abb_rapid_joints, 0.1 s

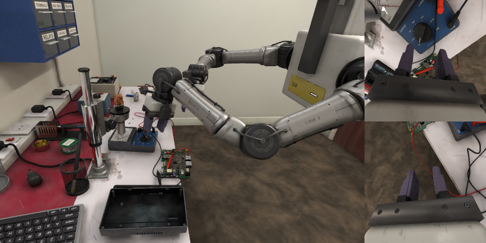R joints 78 41 -87 109 -100 39 0, 536 -45 92, 28 71 -64, 93 -37 0, 30. L joints 60 5 -36 71 28 -107 149, 674 90 82, 26 2 -97, -87 -44 -24, 42. Torso joints 181. Base. Camera 671 746 438, -13 -88 -45, -99 12 5
T_ROB_R: MoveAbsJ [77.8,41.2,-86.7,109.4,-99.8,38.7,-0.1], vmax, fine, tool0;
T_ROB_R: g_MoveTo 29.7;
T_ROB_L: MoveAbsJ [60.3,5.1,-36.1,70.6,28.5,-106.7,149.1], vmax, fine, tool0;
T_ROB_L: g_MoveTo 42.3;
Set_torso [181.0];
Set_base [0.0,0.0,0.0];

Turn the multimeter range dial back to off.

T_ROB_R: MoveAbsJ [77.8,41.2,-86.7,109.3,-99.8,38.7,-0.2], vmax, fine, tool0;
T_ROB_L: MoveAbsJ [55.0,10.2,-35.7,87.7,27.1,-110.1,152.8], vmax, fine, tool0;
T_ROB_L: g_MoveTo 59.8;
